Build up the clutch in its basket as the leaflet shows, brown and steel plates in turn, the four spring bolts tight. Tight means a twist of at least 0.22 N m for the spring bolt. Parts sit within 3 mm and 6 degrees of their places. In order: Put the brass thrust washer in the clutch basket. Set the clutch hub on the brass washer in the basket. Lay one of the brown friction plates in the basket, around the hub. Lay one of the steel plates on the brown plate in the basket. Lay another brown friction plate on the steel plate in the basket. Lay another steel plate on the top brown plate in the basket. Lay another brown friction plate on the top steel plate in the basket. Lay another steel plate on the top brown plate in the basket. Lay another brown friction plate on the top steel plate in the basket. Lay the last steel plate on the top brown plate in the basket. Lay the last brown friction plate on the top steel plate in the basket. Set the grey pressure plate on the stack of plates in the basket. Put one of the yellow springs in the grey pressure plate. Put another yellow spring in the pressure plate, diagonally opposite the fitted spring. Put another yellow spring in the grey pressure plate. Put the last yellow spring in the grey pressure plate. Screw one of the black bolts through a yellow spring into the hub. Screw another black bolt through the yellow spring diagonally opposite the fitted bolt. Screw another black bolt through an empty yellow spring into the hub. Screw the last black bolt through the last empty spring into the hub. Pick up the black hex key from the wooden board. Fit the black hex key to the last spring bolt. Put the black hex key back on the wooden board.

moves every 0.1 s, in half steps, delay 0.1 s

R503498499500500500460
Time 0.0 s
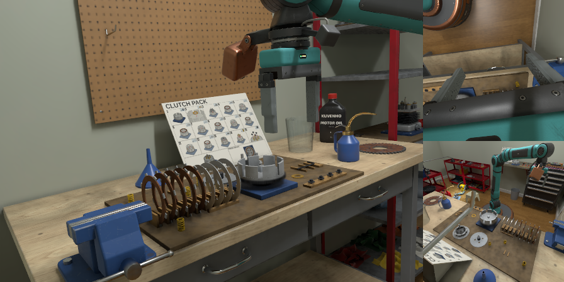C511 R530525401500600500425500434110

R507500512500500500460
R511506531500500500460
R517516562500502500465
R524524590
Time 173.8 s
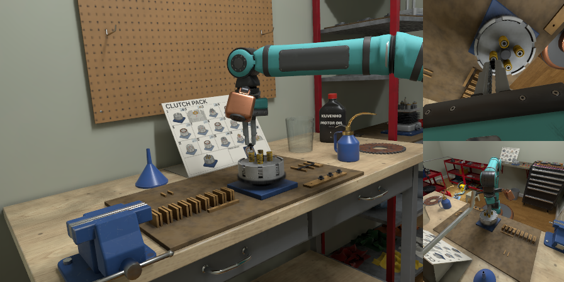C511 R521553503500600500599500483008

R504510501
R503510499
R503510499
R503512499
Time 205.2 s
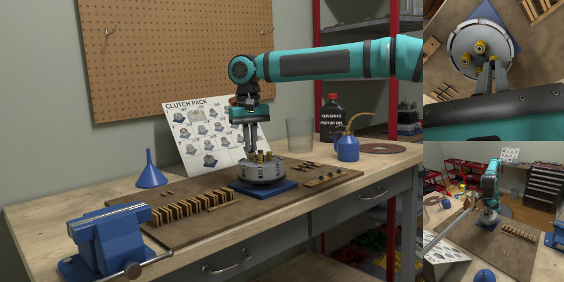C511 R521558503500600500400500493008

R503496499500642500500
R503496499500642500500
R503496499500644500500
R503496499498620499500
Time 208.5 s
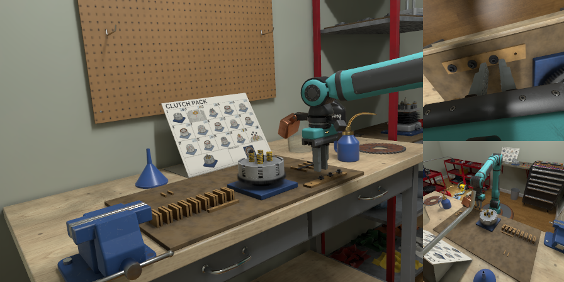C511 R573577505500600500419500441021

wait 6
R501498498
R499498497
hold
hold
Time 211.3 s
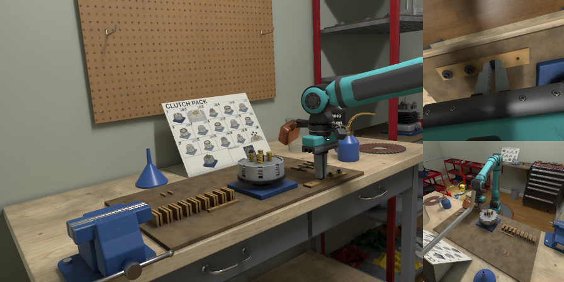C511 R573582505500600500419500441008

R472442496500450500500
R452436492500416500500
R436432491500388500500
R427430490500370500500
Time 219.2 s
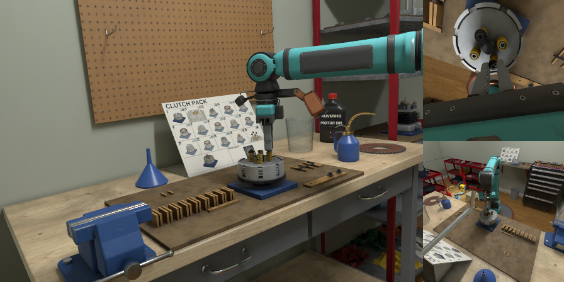C511 R534557501500600500522500598015

R503496499500370500500
R503496499500360500500
R503496499500356500500
R503498499502356501500
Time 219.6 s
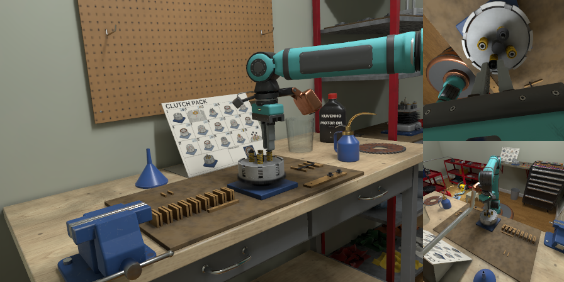C511 R534557501500600499448501586015

R503498499502356501500
R503498499502356501500
R503498499500354500500
R503498499500354500500
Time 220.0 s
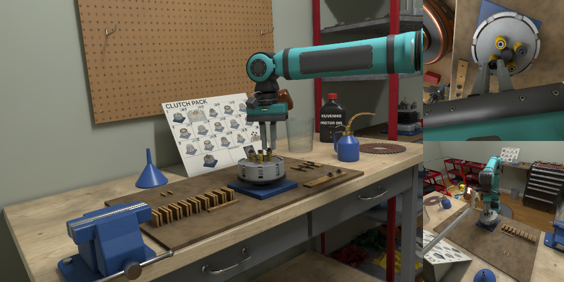C511 R534557501500600500402500519015

R503498499500356500500
R503496499499356502500
R503496499499356502500
R503496499499356502500
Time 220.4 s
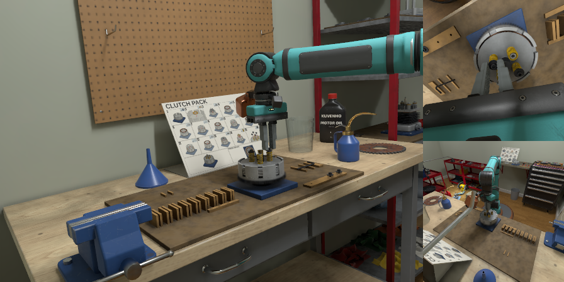C511 R534557501501600500414501449015

R503498499501356503500
R503498499499356502500
R503498499499356502500
R502498501500356500500
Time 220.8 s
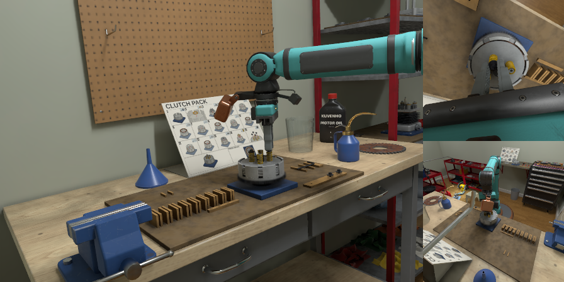C511 R534557501500600500489500401015

R502498501500354500500
R503496499500354500500
R503496499499356502500
R503498499497356501500
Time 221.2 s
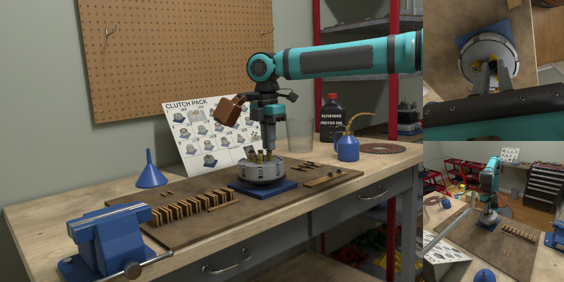C511 R534557501500600501559500419015

R503498499498356499500
R501498498500356500500
R501498498500366500500
R503496499500406500500
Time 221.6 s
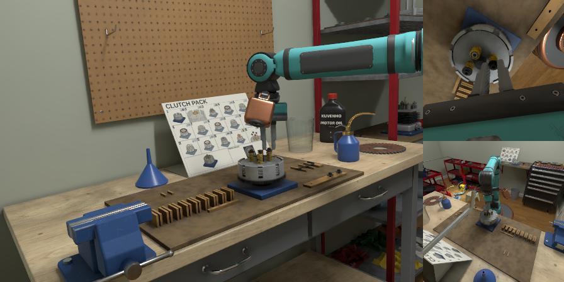C511 R534557501500600500600500498015

hold
hold
hold
hold
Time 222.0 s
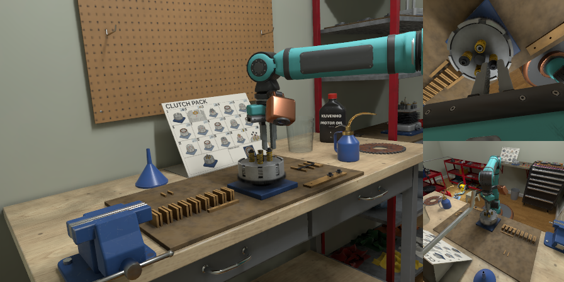C511 R534557501500600500598500519015

R503498499500500500485
hold
hold
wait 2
R503498499500528500500
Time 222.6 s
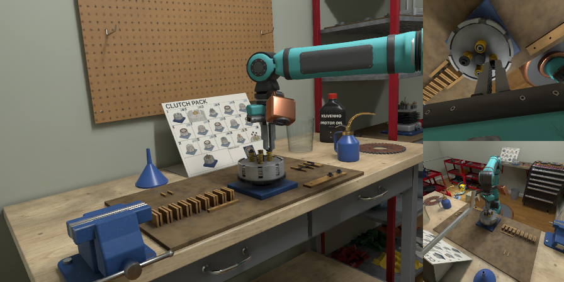C511 R534557501500600500598500519008

R503498499500574500500
R503498499500614500500
R503498499500634500500
R503498499500642500500
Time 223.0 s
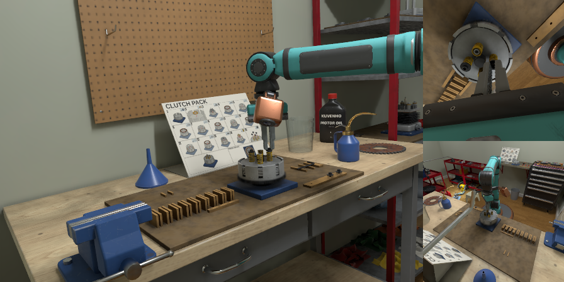C511 R534557501500600500597500477008

R503500499502644501500
R503500499502644501500
R503500499502644501500
R503500499502644501500
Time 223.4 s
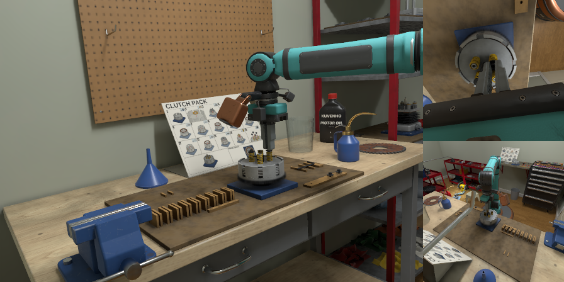C511 R534557501500600500558500419008

R503500499502646501500
R502500501502646501500
R502500501500646500500
R502500501501644498500
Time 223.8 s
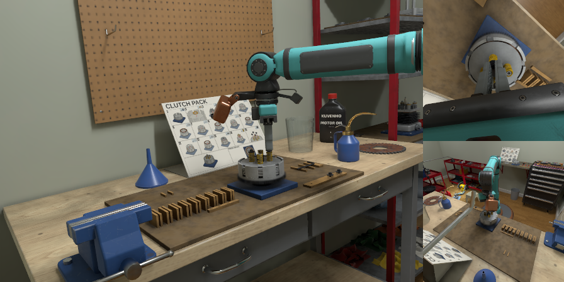C511 R534557501500600500479500402008

R502500501501644498500
R503500499503646499500
R503500499503646499500
R503500499501646498500
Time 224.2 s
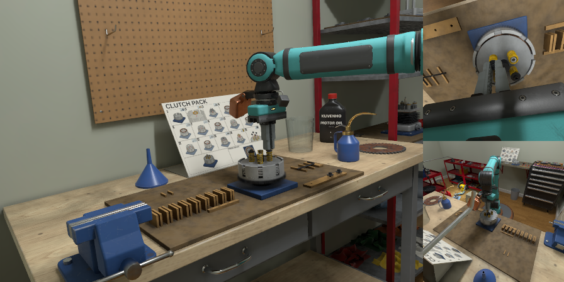C511 R534557501500600500409500459008

R502500501501644498500
R502500501501644498500
R503500499501644498500
R503500499500646500500
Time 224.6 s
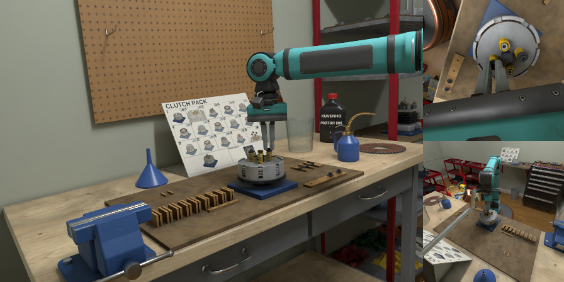C511 R534557501500600500405500530008

R503500499500646500500
R503500499500646500500
R503500499498644499500
R503500499498644499500
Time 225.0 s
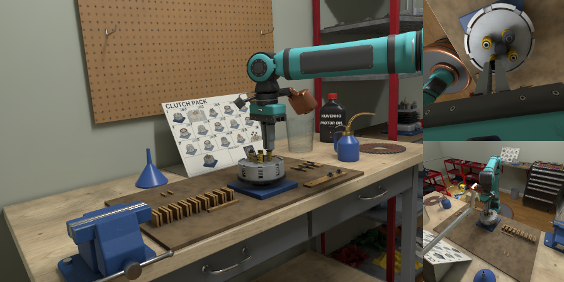C511 R534557501500600500459500591008

R503500499498624499500
R503500499500582500500
hold
hold
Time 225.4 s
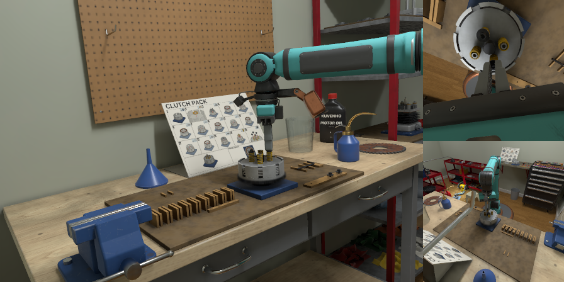C511 R534557501500600500529500596008

hold
hold
R503500499500498500510
R503500499500498500507
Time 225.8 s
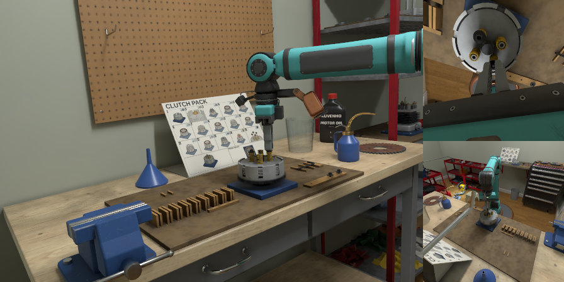C511 R534557501500600500534500594008

R503498499500494500500
R503496499500458500500
R503496499500414500500
R503498499500378500500
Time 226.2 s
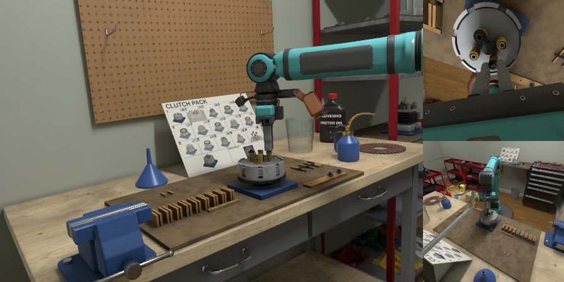C511 R534557501500600500523500597015

R503498499500362500500
R503498499500356500500
R503496499500356500500
R503496499500356500500
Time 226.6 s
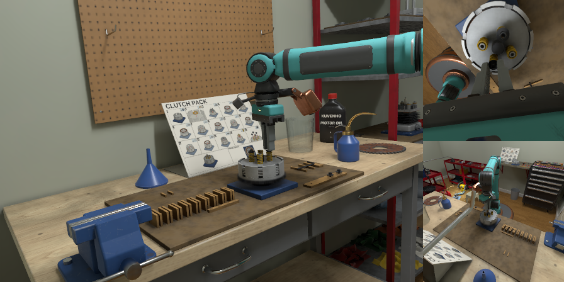C511 R534557501500600500457500590015

R503496499502356501500
R503498499502356501500
R503498499502356501500
R503498499500356500500
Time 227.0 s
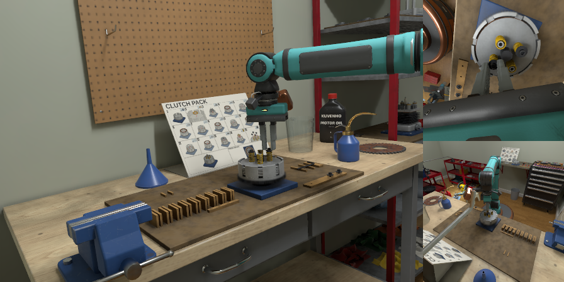C511 R534557501501600500402500519015

R503498499499354502500
R503498499499354502500
R503496499499356502500
R503496499499356502500
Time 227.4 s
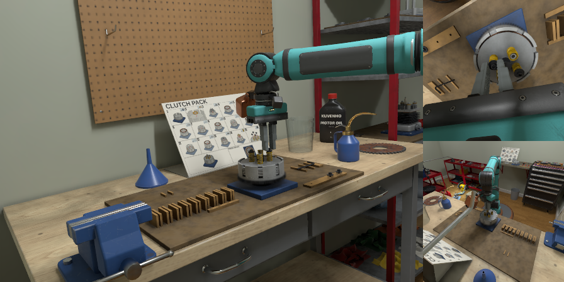C511 R534557501500600500414500449015

R502496501500356500500
R502498501500356500500
R503498499499356502500
R503498499499356502500
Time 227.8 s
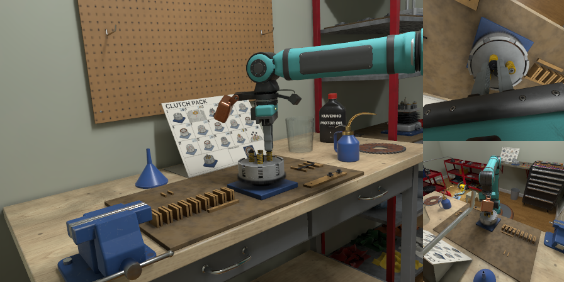C511 R534557501500600500480500402015

R503498499499356502500
R503498499500356500500
R501498498500354500500
R501498498500354500500
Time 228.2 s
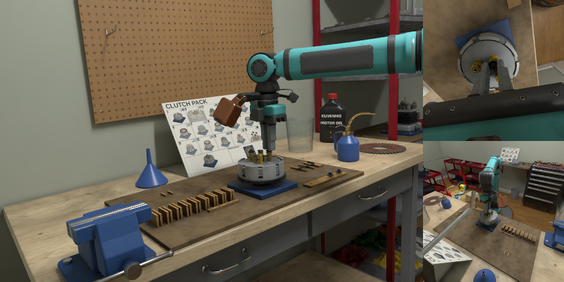C511 R534557501500600500566500425015

R503496499498356499500
R503496499498358499500
R502498501498388499500
R503498499500434500500
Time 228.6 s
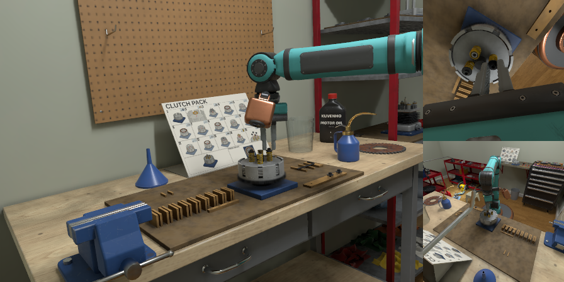C511 R534557501500600500600500498015

R503498499500472500500
hold
hold
hold
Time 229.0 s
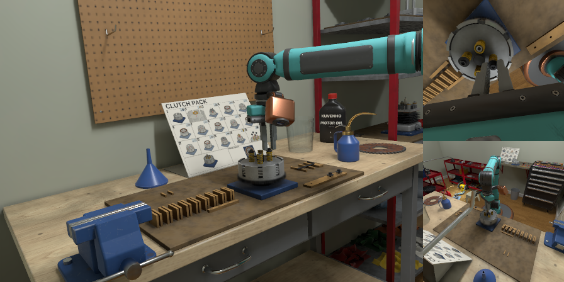C511 R534557501500600500598500518015

R503498499500500500485
hold
hold
hold
R503496499500514500500
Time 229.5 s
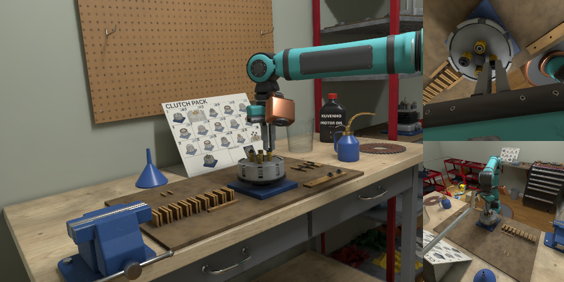C511 R534557501500600500598500518009

R503496499500556500500
R503496499500598500500
R503498499500628500500
R503498499502640501500
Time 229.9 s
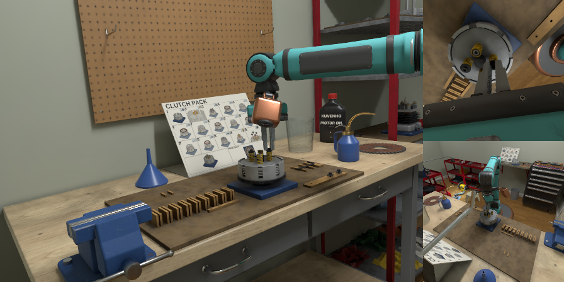C511 R534557501501600500599499483009

R503498499502644501500
R503496499502644501500
R503496499502644501500
R503496499502644501500
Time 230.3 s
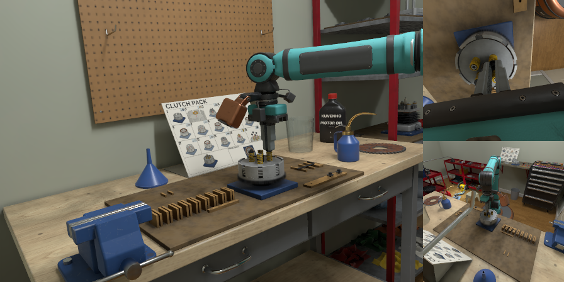C511 R534557501500600500546499411009

R503496499502644501500
R503496499502644501500
R503496499502644501500
R503496499502644501500
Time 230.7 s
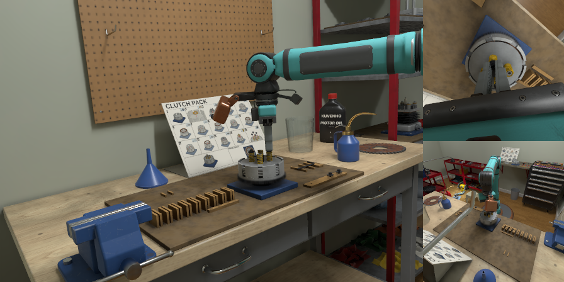C511 R534557501500600500476500403009

R503496499501646498500
R503496499501646498500
R502496501501644498500
R503496499501644498500
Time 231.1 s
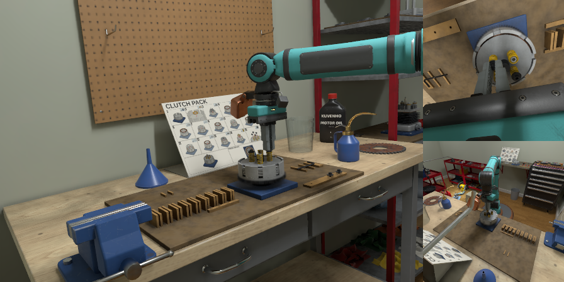C511 R534557501500600500407500462009

R504496501500644500500
R504496501500644500500
R503496499500644500500
R503496499499644497500
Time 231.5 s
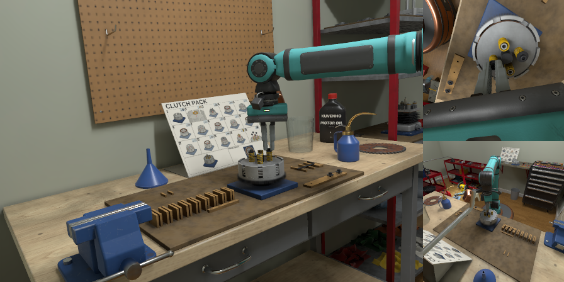C511 R534557501499600500409499542009

R503496499499646497500
R503496499498646499500
R503496499500644500500
R503496499500644500500
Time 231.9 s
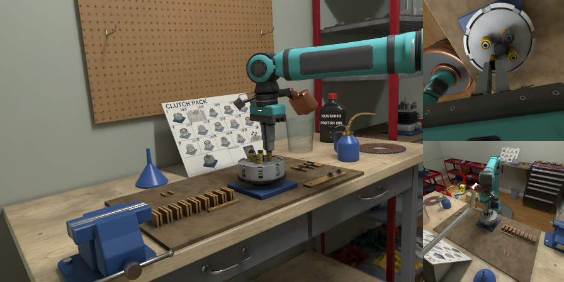C511 R534557501500600500471500596009

R503496499498636499500
R503496499498598499500
R503496499498554499500
hold
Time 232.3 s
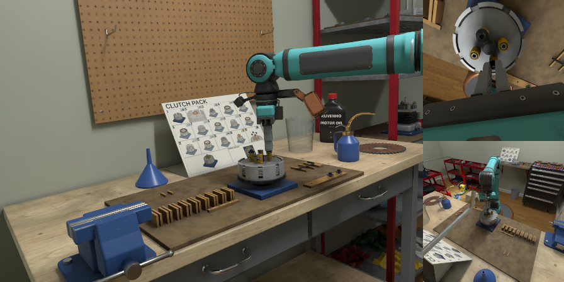C511 R534557501501600500531500595009

hold
hold
hold
R503496499500500500510
R503496499500500500507
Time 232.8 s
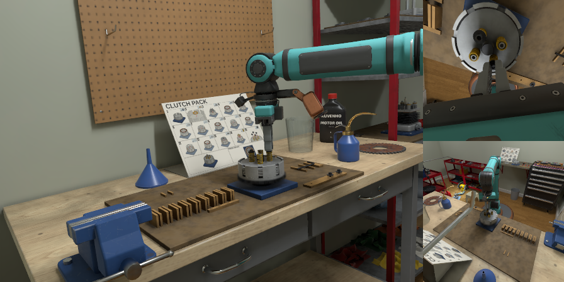C511 R534557501501600500534500594009

hold
hold
R503498499499476502500
R503498499499432502500
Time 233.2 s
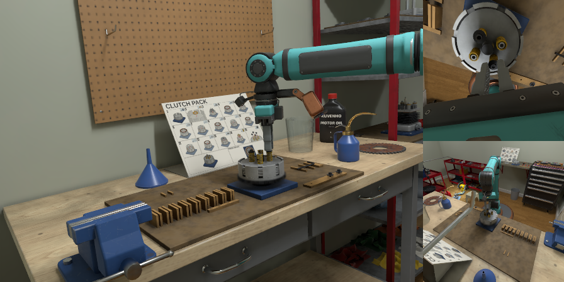C511 R534557501501600500534500594016

R503496499499390502500
R503496499502366501500
R503498499502358501500
R503498499502356501500
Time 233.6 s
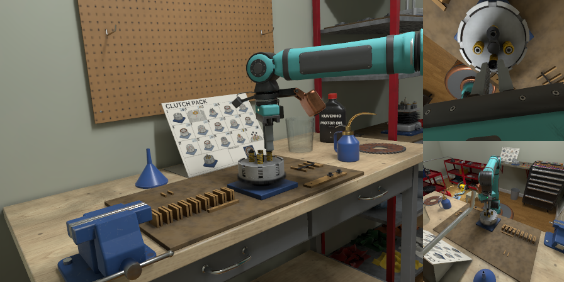C511 R534557501500600500474501597016

R503498499500356500500
R503498499500356500500
R503498499500356500500
R503496499502356501500
